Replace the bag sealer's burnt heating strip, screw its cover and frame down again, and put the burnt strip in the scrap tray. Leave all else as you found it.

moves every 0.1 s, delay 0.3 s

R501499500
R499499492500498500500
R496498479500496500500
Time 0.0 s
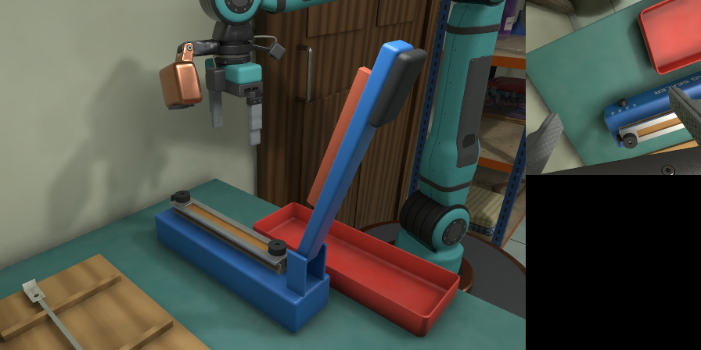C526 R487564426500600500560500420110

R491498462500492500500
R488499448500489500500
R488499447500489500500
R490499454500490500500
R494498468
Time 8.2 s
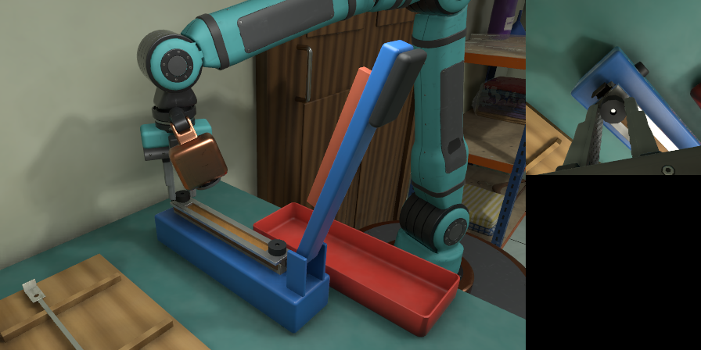C526 R464586408499600500595501530024

R501499501501451500500
R501499501501473500500
hold
hold
hold
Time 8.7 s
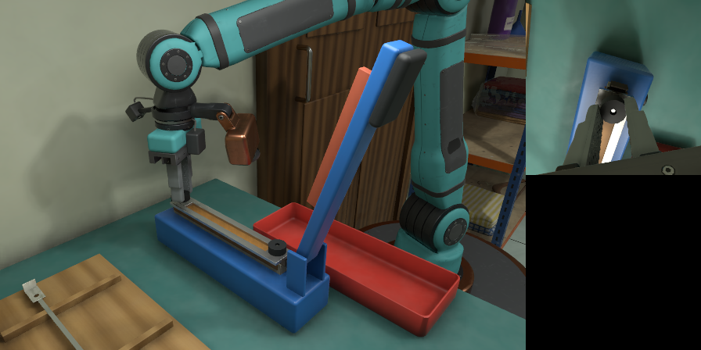C526 R464586408500600500519500598024

hold
R501499501501523500510
R501499501501547500500
R501499501501565500500
R501499500500571500500
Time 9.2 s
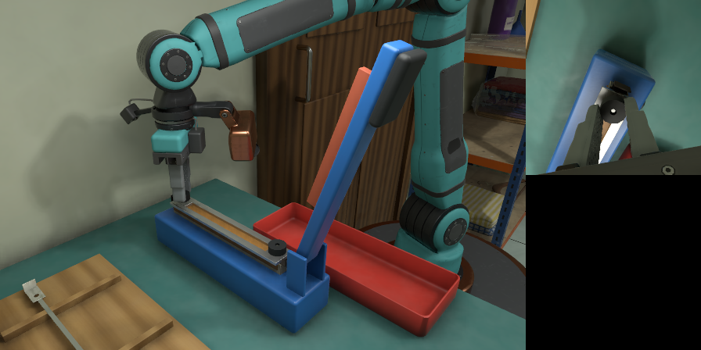C526 R464586408500600500510500599024

R501499500500572500500
R501499500500573501500
R501499500500573501500
R501499500500573501500
R501498500500573501500
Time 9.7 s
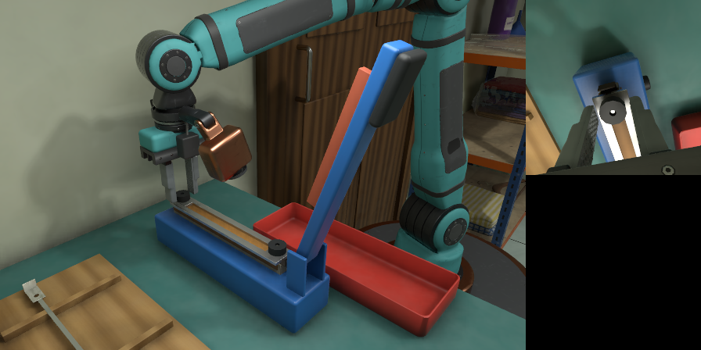C526 R464586408500600500579499561034

R501498500500573500500
R501498500500573501500
R501499500500573501500
R501499500500573501500
R501499500500573501500
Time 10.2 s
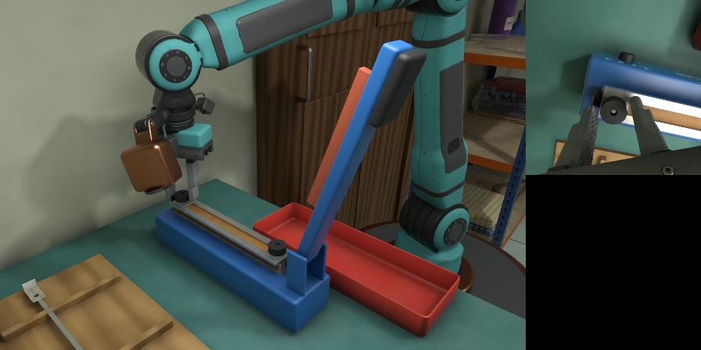C526 R464586408500600501592500462034

R501499500500573501500
R501499500500573501500
R501499500500573500500
R501498500500573500500
R501498500500573500500
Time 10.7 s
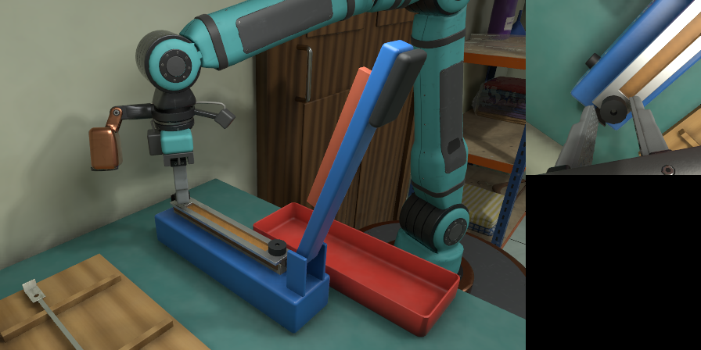C526 R464586408500600500513500401034

R501499500500573500500
R501499500500573500500
R501499501501573500500
R501499501501573500500
R501499500501573500500
